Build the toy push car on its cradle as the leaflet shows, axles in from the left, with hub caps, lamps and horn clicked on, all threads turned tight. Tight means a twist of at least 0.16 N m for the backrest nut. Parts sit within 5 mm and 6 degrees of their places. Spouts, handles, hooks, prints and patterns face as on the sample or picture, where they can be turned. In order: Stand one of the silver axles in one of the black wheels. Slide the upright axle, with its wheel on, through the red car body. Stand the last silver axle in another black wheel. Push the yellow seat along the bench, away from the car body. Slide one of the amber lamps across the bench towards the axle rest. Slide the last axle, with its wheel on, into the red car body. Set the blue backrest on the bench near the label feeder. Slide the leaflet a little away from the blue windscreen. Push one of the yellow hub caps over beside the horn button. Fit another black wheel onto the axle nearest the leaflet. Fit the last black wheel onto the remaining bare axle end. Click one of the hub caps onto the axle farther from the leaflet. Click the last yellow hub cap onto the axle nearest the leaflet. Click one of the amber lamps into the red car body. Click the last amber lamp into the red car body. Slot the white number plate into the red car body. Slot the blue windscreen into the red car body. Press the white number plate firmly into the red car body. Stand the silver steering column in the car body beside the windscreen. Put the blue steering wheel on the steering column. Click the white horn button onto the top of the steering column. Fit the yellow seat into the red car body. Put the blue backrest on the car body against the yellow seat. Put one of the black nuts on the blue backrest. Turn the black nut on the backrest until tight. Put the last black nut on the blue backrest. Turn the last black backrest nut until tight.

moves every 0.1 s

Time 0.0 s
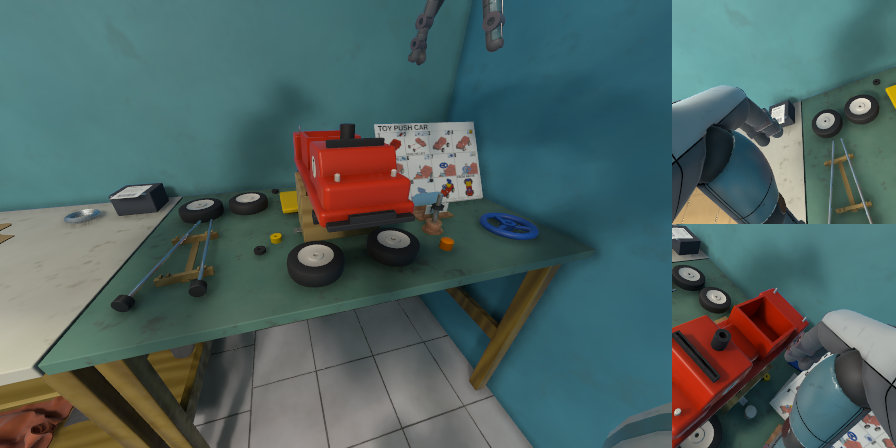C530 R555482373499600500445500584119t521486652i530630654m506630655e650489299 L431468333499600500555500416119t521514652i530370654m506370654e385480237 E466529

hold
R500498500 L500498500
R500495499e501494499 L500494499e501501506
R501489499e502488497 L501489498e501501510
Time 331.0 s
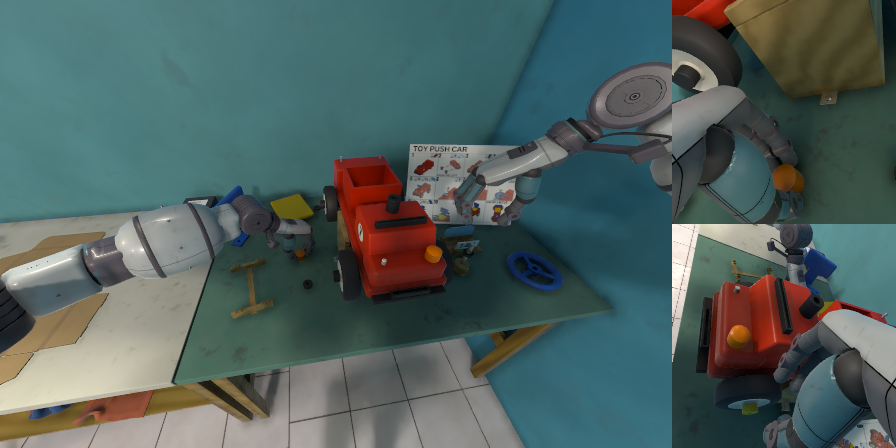C542 R586580346508600498407508535046t521525654i534591655m509591655e673555257 L475650382500600500426500433026t522468654i534422655m509421655e372580288 E491541

Lt501481495i498508497m499508496
Lt503468489i498513495m499513493
Lt503466488i498515495m499515493
Lt503466488i498517495m499516493
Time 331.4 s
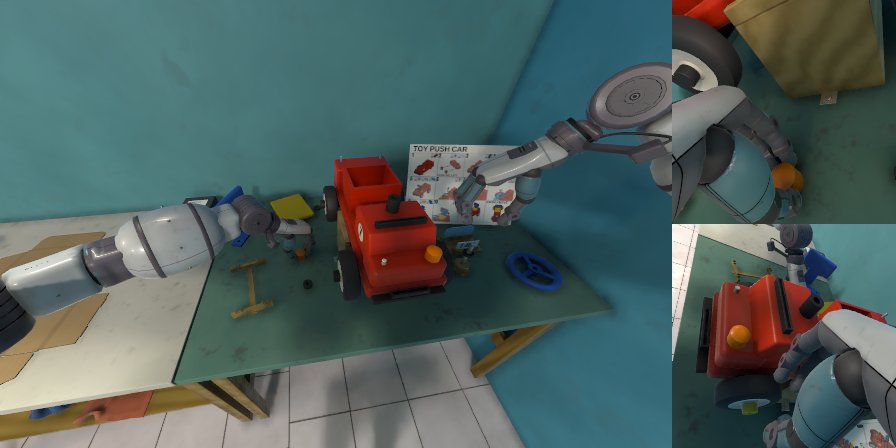C542 R586580346508600498407508535046t521525654i534591655m509591655e673555257 L475650382500600500426500433023t522465653i534422654m509422654e372580288 E491541

hold
hold
Lt504467488
hold
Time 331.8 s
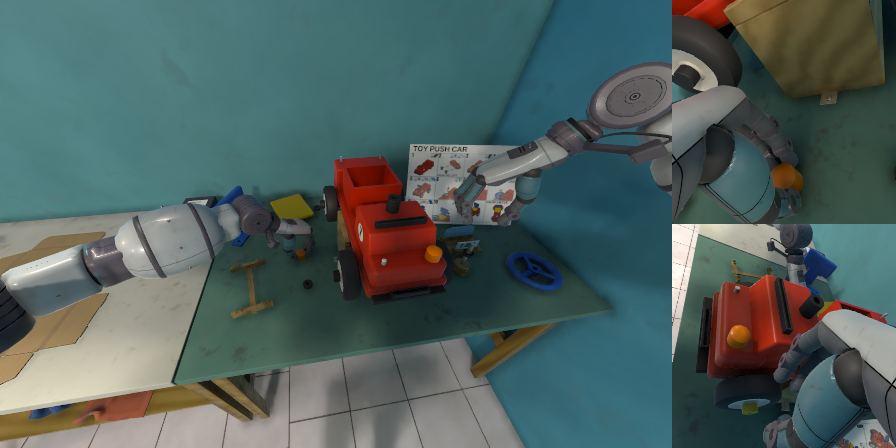C542 R586580346508600498407508535046t521525654i534591655m509591655e673555257 L475650382500600500426500433023t521465653i534422655m509422654e372580288 E491541

R499500502t501502500i500498500m500499500 L500498500
R494501511500501500500 L500488500
R488501523500502501500 L501477499
R480501537501503501500 L504467494500501499500
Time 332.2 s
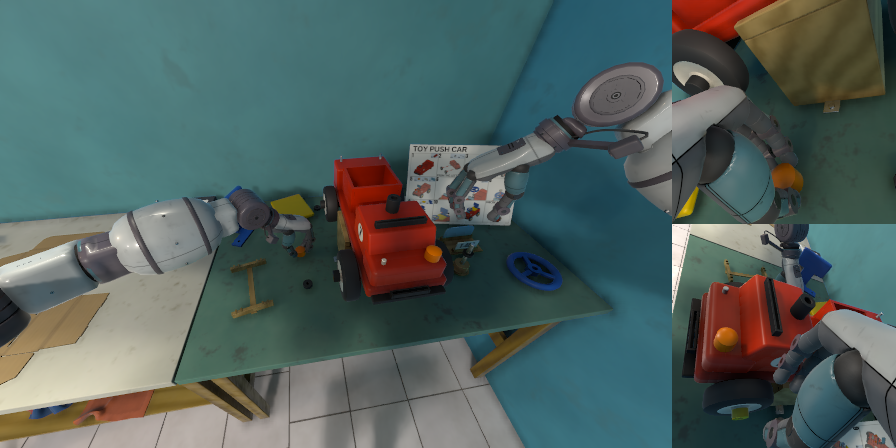C542 R584580351507600498407508537043t521526653i534590655m509590655e670563264 L475646382500600500426500433023t521465653i534422655m509422654e371578289 E491541

R475501547501504501500e468537553 L507462486500502499500e491483497
R472501550501504501500 L511463474500503499500e489482495
R472500551501504501500 L515465465500503499500
R472500550501505501500 L518468460500504499500
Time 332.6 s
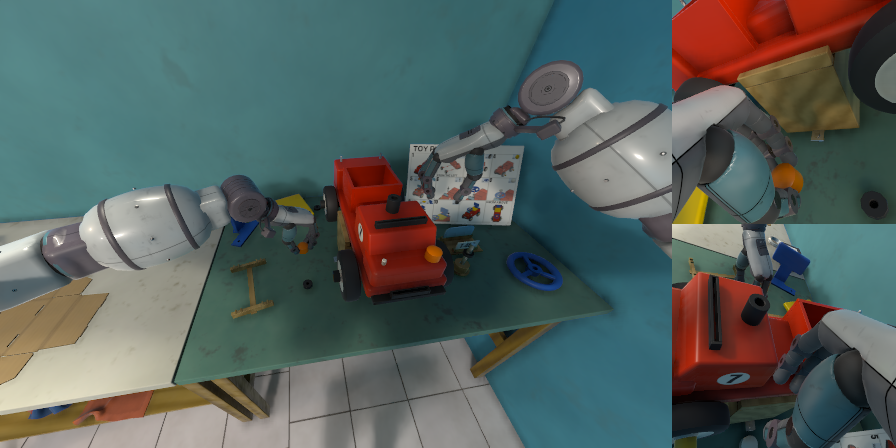C542 R572580373505600497410505542043t522527653i534589655m509590655e656577286 L481629369501600501423502436023t521465653i534422655m509422654e367571286 E491541

R473500551501505500500 L518466461500504500500
R473501552502504500500 L519467462500504499500
R473501552502504501500 L519467462500504499500e495485498
R473501551502505501500 L520467462499505499500
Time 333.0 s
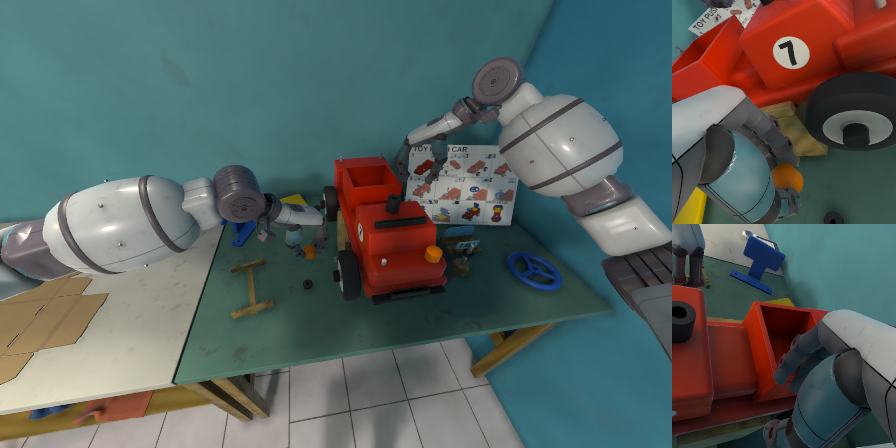C542 R560580395503600497412504548043t522527653i534589655m509590655e639581304 L488615353502600502420503440023t521465653i534422655m509422654e364567284 E491541

R474500551502505501500 L521466463499505499500
R474502551502505501500 L523467464499506500500
R473501552502505501500 L524466466499507500500
R473501552502504501500 L526467467498508500500e510483515
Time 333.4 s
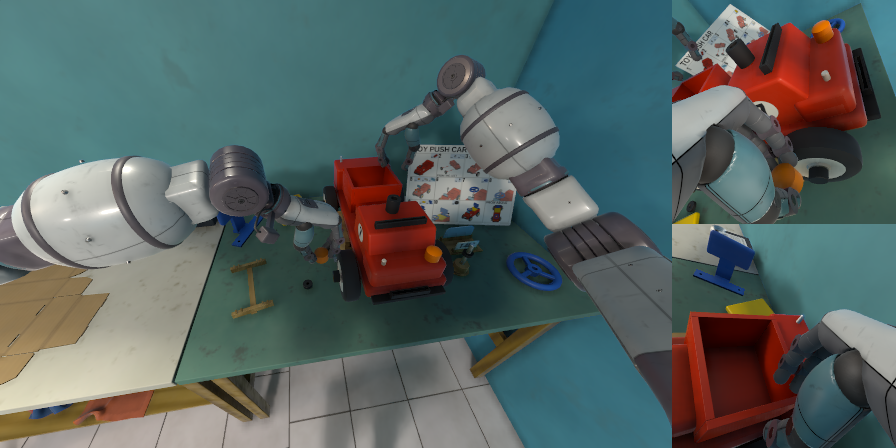C542 R549580417501600498416502554043t522527653i534589655m509590655e622579319 L498601338502600501415503448023t521465653i534422655m509422654e365561287 E491541

R474502551502504501500 L529468469498509499500e514482518
R476503547502504501500 L535470472498512499500
R479506541502504500500 L539473477498514500500
R488512526502503500500 L545479487499516501500
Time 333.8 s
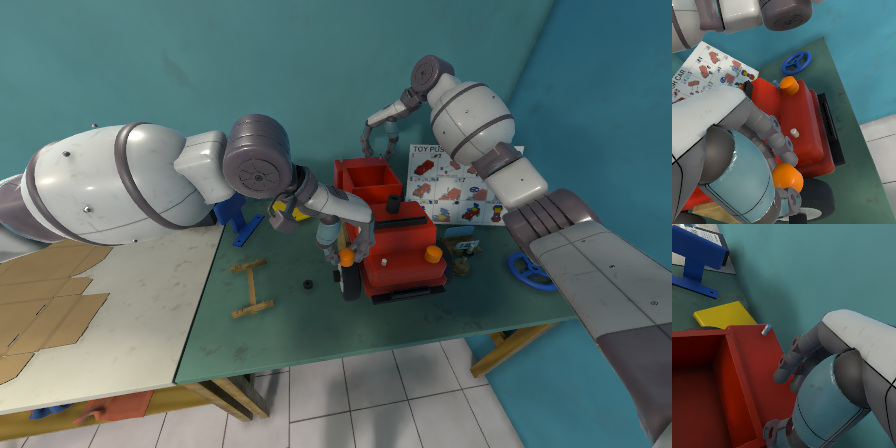C542 R539582435500600498419501558043t522527653i534589655m509590655e605574330 L513589327502600499407501464023t521465653i534422655m509422654e374555297 E491541

R497516511 L550485498500517501500
R502513502 L548493508500516501500e546495534
R502505500 L541500512501513501500e540497527
L524508509501507500500
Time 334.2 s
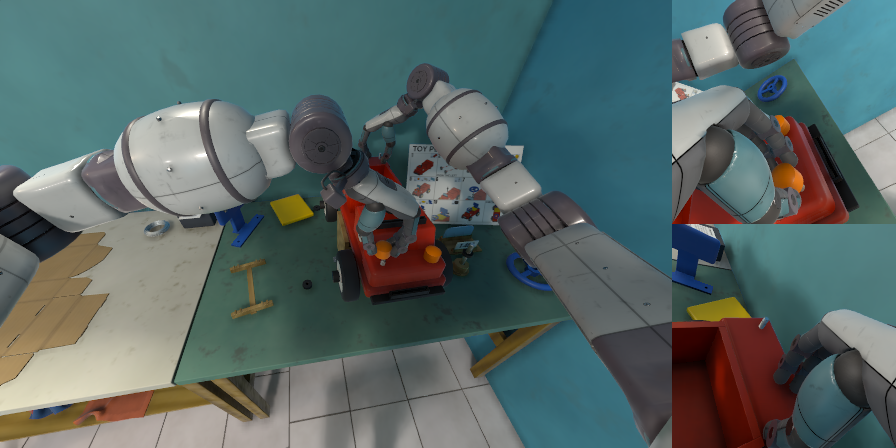C542 R538585436500600499419500559043t522527653i534589655m509590655e603576330 L531587330500600500401499484023t521465653i534422655m509422654e391552311 E491541

R499500500501500500500 L508513504501503500500
L498509501
L498504500
hold
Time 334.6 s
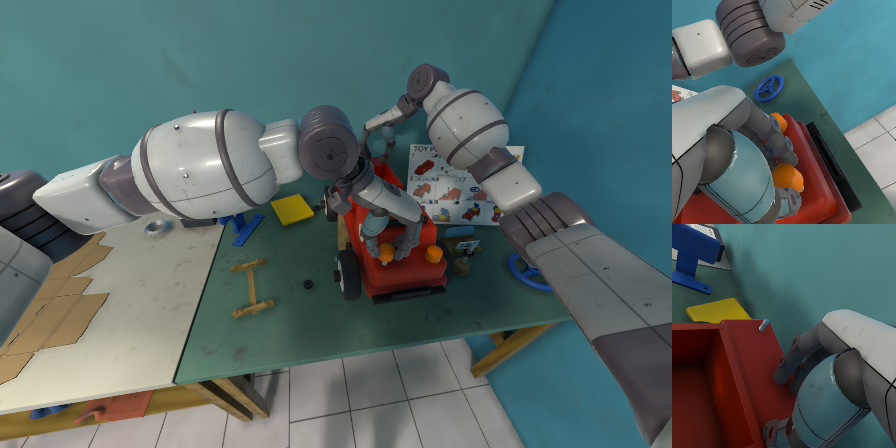C542 R539585436500600500419500559043t522527653i534589655m509590655e604576330 L532590330500600500401500486023t521465653i534422655m509422654e395554312 E491541

R501501500
Lt505467488i497517493
hold
R499500500 L499501499
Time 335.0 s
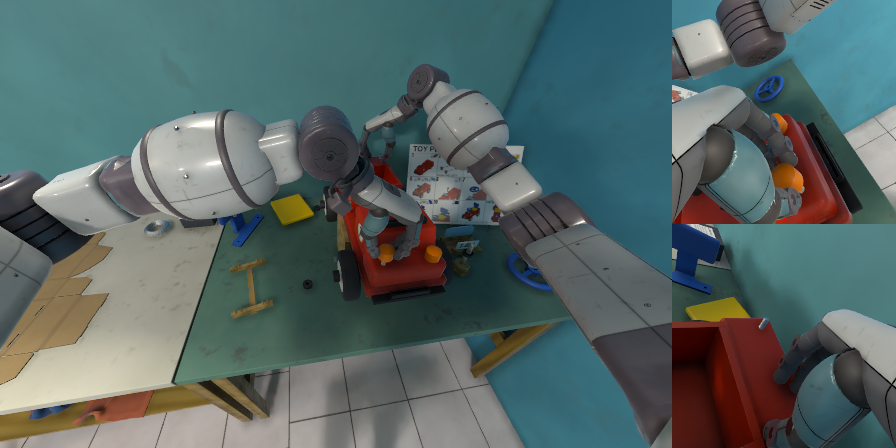C542 R539585436500600500419500559043t522527653i534589655m509590655e604576330 L531590330500600500401500486023t521465653i534422654m509422654e394554312 E491541

R499501500 L499503499
R499502501 L500504499
L500505499500499500500
L500505499
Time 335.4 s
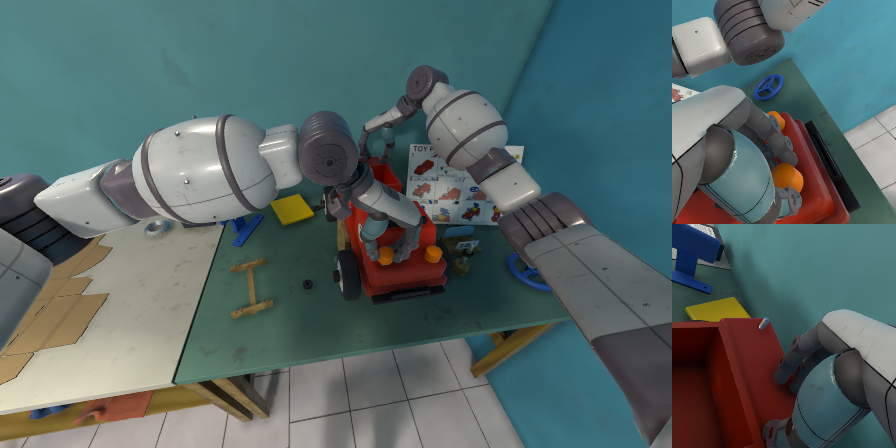C542 R538586437500600500419500559043t522527653i534589655m509590655e603576330 L531592330500600500401500485023t521465653i534422654m509422654e394555312 E491541

R500500500500500501500 L499505500
L500505500
R500500500 L500506500
L500505500
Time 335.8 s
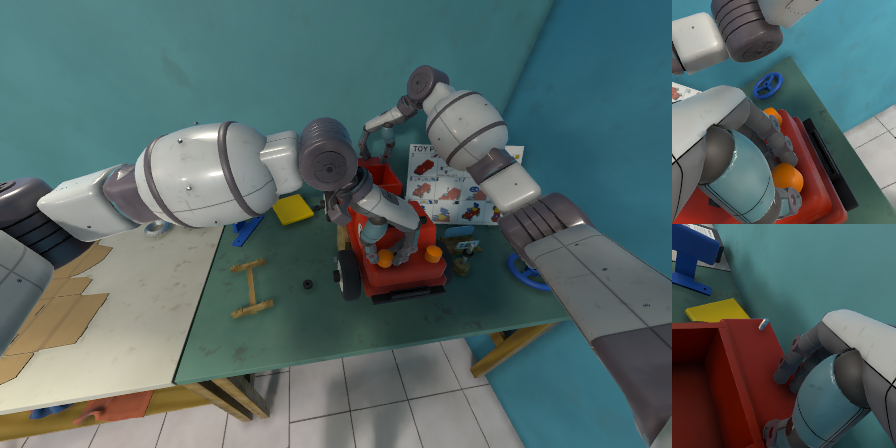C542 R538586437499600500419499559043t522527653i534589655m509590655e604576330 L531594330500600500401500485023t521465653i534422654m509422654e394557311 E491541

L500505500
L500504500
hold
hold
hold
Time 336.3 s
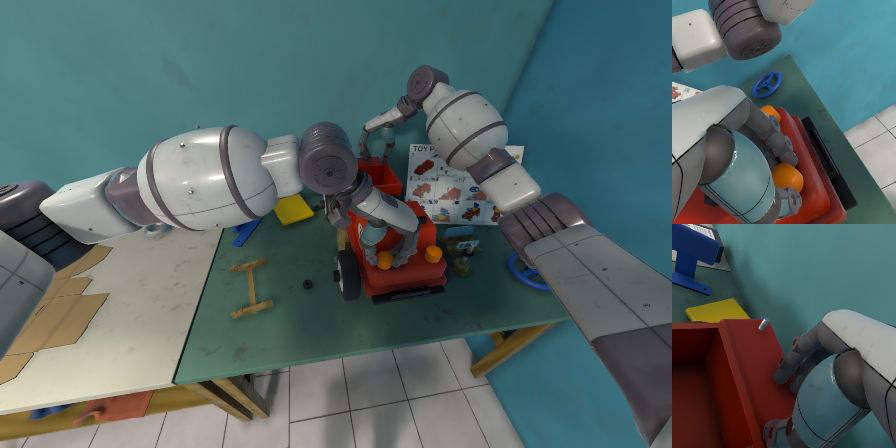C542 R538586437499600500419499559043t522527653i534589655m509590655e604576330 L531595330500600500401500485023t521465653i534422654m509422654e394558311 E491541

R500501500 L500501500
R500503500 L500503500
R500504500 L500505500
R500506500e503499499 L500508500
R500508500t500499500e503500499 L500510500
